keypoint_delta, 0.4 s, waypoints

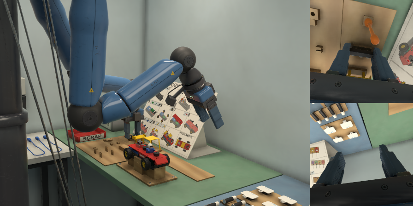R 184 336 1232, 45 87 22, -45 0 89, 68. L -90 570 1799, 0 100 0, 82 0 57, 43. Base. Camera 595, 1 23 97, 100 -2 0

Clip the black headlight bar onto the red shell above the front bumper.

L526400405493500494509500505
